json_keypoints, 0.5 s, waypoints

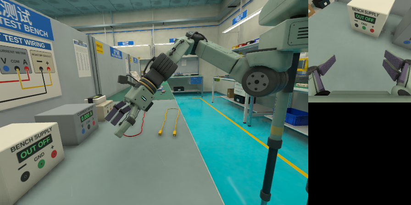R 685 293 106, 51 52 -68, 69 -73 -4, 120. Base. Camera 441 621 265, 32 -92 -22, -95 -31 -5
{"arm": {"points": [623.1, 230.1, 187.7, 636.9, 343.7, 108.9, 733.0, 242.1, 103.5]}, "base": [0.0, 0.0, 0.000]}

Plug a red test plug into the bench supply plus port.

{"arm": {"points": [691.0, 150.5, 209.3, 661.7, 282.6, 177.9, 790.8, 232.3, 157.8]}, "base": [0.0, -0.2, 0.000]}
